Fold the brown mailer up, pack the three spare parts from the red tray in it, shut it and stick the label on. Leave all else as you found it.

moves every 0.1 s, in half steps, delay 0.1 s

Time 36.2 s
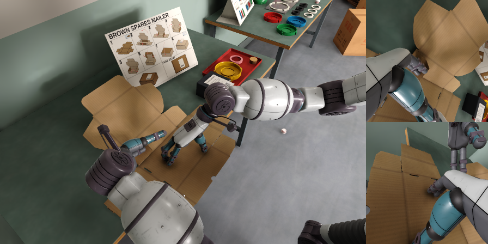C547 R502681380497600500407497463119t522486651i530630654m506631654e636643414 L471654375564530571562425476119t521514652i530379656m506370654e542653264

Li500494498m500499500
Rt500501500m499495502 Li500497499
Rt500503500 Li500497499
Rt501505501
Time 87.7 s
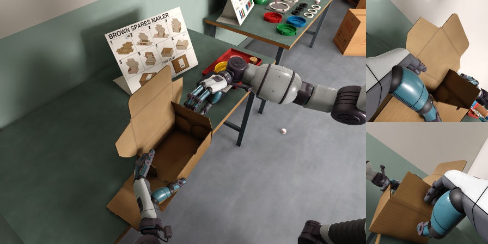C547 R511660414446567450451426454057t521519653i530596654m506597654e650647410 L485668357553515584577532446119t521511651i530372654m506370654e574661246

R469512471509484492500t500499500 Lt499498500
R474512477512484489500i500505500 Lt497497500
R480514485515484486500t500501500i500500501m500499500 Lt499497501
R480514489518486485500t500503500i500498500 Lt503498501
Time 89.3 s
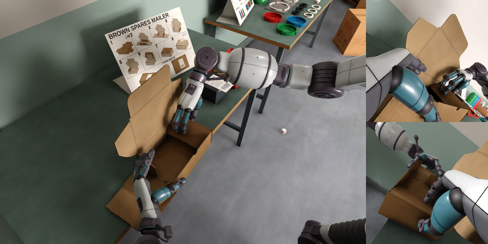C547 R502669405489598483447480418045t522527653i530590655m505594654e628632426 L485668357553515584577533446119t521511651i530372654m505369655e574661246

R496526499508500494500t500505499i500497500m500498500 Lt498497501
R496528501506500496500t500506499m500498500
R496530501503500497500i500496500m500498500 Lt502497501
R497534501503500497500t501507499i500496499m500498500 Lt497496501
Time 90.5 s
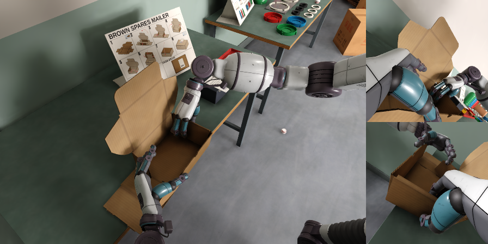C547 R502678407496600494444492418023t523540651i530582653m506586653e627632426 L488659357554514583579526444113t520509651i530372654m497379656e575660240

R504502506503502497500t500508499i500492499m500497500 L600462547482504471500t501505501m507491499
R503504505503504497500t500509498i500492498m500496499 L594472560479504468500t498504500m506494499
R501506504503504497500t500510497i500491498m500496499 L591478565477504467500t501502499e499494483
Rt501510497i500491497m500495499 L587482568477506465500t501500500e494500504
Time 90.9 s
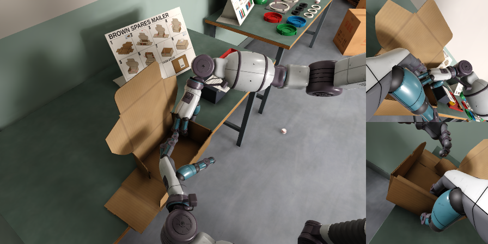C547 R503678408498600496442495419015t522544651i530578653m506582653e627631426 L508651366559513580580504440119t520513652i530372654m504371655e580658230

Rt501509497i500490497 L582482572477506465500t502500500m501499500e495506523
Rt501509498m500497500 L577486575476506465500e495510542
Rt501509498i500491498m500497500 L569486579475506467500e498514560
Rt501510497i500490497 L557490583476504469500e493516575
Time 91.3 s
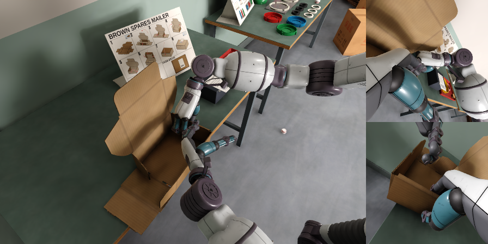C547 R503678409498600497441497419006t522549650i530574653m506577652e627631426 L525647380565511576575476439119t521514652i530372654m506370655e579659234

Rt501512496i499488496m500495499 L541496582478504472500e485514581
Rt501513496i499487496 L522500555485504481500
Rt501514495i499486495m501495498 L505498523
Rt501516494i500486495m501494498
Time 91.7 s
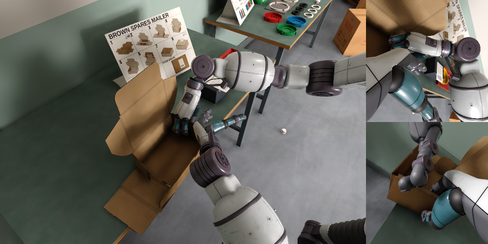C547 R503678409498600497441497419005t522549650i529573653m505576653e627631426 L534645396569507572567453442119t521514652i530372654m506370655e577662249

Rt502517494i500485495m501493498
Rt502518493i500484494 L501502498
Rt502519492m500493497
R502504501
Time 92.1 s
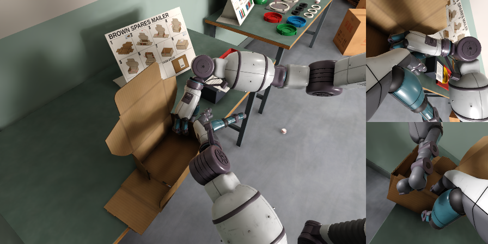C547 R503678409498600497441497419004t522549651i530572654m506575653e627631426 L533645395569508572566453442119t521514652i530372654m506370655e576662249

R504504499 L500504500
hold
hold
hold
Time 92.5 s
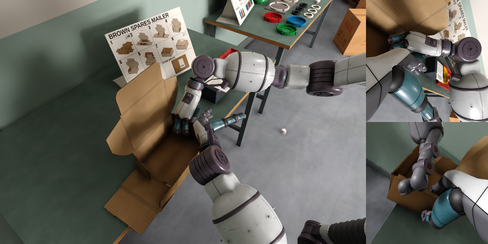C547 R503678409498600497441497419004t522549651i530572654m506574653e627631426 L533645396569508572566453442119t521514652i530372654m506370655e576662249

Rt502520493i499483494m500492497
hold
R505502504 L503502503
R512502510 L510502507e489498494
R517502514500502500500 L515500511500502500500e480496489
R519502514 L517500514e476494488
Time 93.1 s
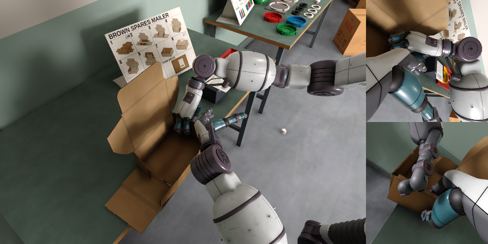C547 R505678410498600497441497419004t522549652i529572654m505574653e628631427 L535645397569508572566453442119t521514652i530372654m506370655e576662249

R519502514500502500500 L519500514500502500500e485496495
R518502516500502500500 L517502514500502500500
R515502513 L514502509
R508502507 L506500506
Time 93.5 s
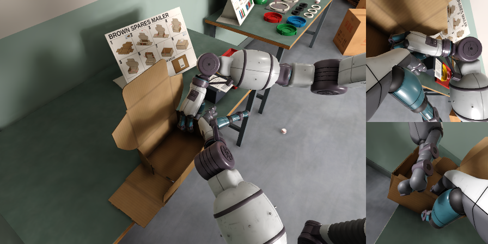C547 R508678413498600497440497420004t522549652i529572654m505574653e632631428 L538645399570508571565453441119t521514652i530372654m506370655e573661248

Rt502519492m501491496
hold
hold
hold
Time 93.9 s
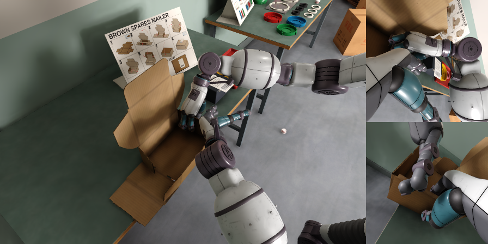C547 R509678413498600497440497420004t522549651i529572654m506574653e633631428 L539645400570508571565453441119t521514652i530372654m506370655e573661248

hold
L501498498
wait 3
Rt501514495i500488496m500493496 L489508503500502500500
Rt500510497i500491497m500494497 L477516505500504500500
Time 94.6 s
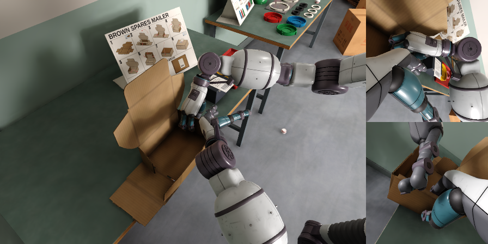C547 R509678413498600497440497420004t522549651i529572654m506574653e633631428 L539645399570508571565453441119t521514652i530372654m506370655e573661248

Rt500507497i500492497m500495497 L479526506
Rt500506498i500494497m501496497 L491532501
Rt500505499i500494498m500497498 L500536500
Rt499504499i500495499m500498499 L502534501
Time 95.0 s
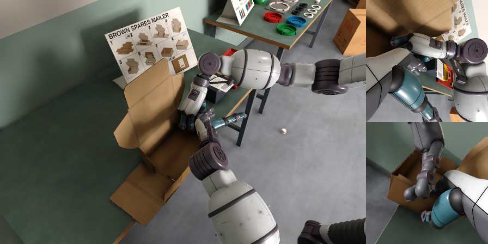C547 R509678413498600497440497420005t522548652i529572654m506573653e633631428 L536650400571508570564453439119t521514652i530372654m506370655e570660249

Ri500495499 L502542501m497497499
Rt500505499 L500548500m496494498
L499542502m491491498
R497504501500500500500t501505499 L499536502m488487497
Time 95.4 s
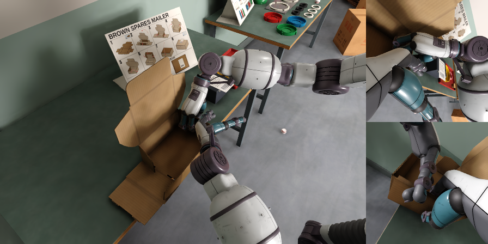C547 R509678413498600497440497420006t521547652i530572654m506574653e633631428 L536653400571509570567458439118t521514652i531372654m514379656e571660248

Rt502505499 Lm486485497
L497524503m484484496
R497502503 L497500503m483482496
L497472503m482482495
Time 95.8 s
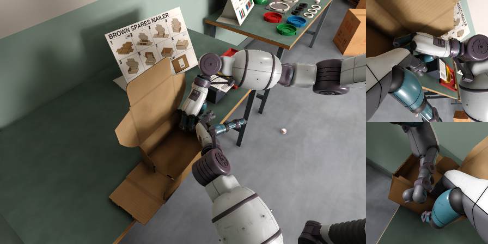C547 R509678413498600497440497420006t520547652i530572654m506574652e633631428 L536654400570511571568460439118t522514652i531372654m515378656e572660247

L504446499m483484495
L509430492
L509446490m498498499
L506476496m507507503
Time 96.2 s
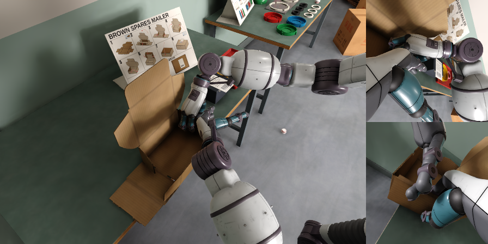C547 R509678413498600497440496420006t521547653i530572654m506573652e633631428 L537645399571509570566455439119t521514652i530372654m496360651e570661248

Lm509510503
L499500502m508508503
Rm500498500
Ri500496499
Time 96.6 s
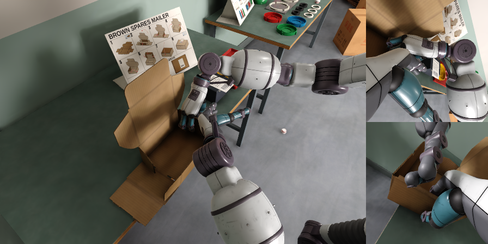C547 R509678413498600497440497420006t521546653i530572654m506573652e633631428 L538641399571508570565453440119t521514652i530372654m504368654e570660248

Lm500501500
Rt502506498
hold
hold
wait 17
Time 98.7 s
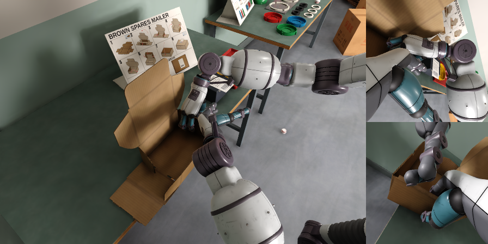C547 R509678413498600497440497420006t521546653i530572654m506573653e633631428 L538642399571508570564453439119t521514652i530372654m506370654e570660248

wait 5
L493522508
L485542514
L488548511
L494540504
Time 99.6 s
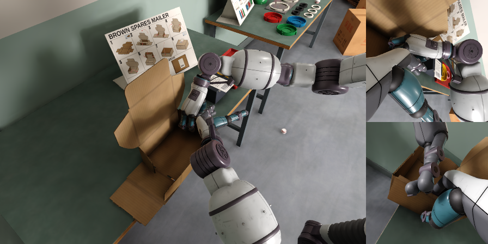C547 R509678413498600497440497420006t521546653i530572654m506573653e633631428 L536647400571508570564453439119t521514652i530372654m506370654e569660248

L500534500
L500532500
L502538501
L501544503m497495499
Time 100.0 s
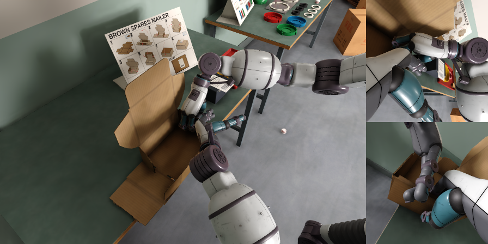C547 R509678413498600497440497420006t521546652i530572654m506573653e633631428 L536652400571509570566455439119t521514652i530372654m511375655e570660248

L501548503m495491498
L500552500m492487498
L497548501m489484497
Lm486482497
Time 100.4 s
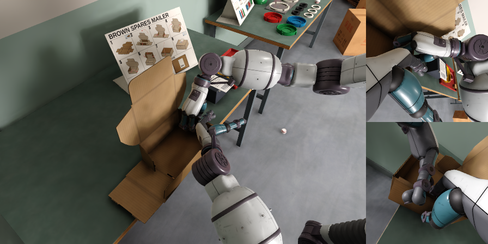C547 R509679413498600497439497420006t520546652i530572654m506573653e633631428 L536655400570511571568460439117t522514652i533373655m517380656e572660247

L495538503m484481496
Lm482480495
Li498497499m480479494
Rt504506499i500497499 Lm478478493
Lm476477493
